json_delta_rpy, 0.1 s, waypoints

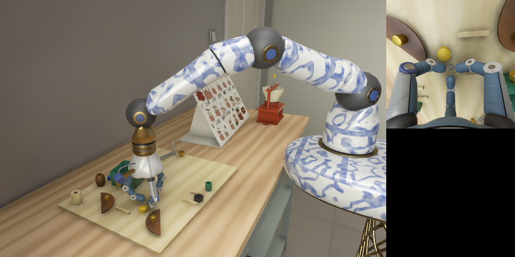R 511 398 18, 0 0 -100, 82 -57 1, 22, tips 0 -19 132, 16 9 133, -16 10 132. Base. Camera 78 908 475, 46 -81 -35, -87 -49 -2

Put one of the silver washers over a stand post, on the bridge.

{"arm": {"position": {"x": -0.2, "y": 0.0, "z": -7.1}, "rotation": {"roll": 0.4, "pitch": 0.3, "yaw": 0.5}, "thumb": {"thumb_x": 0.0, "thumb_y": 0.1, "thumb_z": 0.1}, "index": {"index_x": -0.2, "index_y": 0.6, "index_z": -0.5}, "middle": {"middle_x": -0.2, "middle_y": 0.2, "middle_z": 0.2}}, "base": {"forward": 0.0, "left": -0.1, "turn_left": 0.0}}
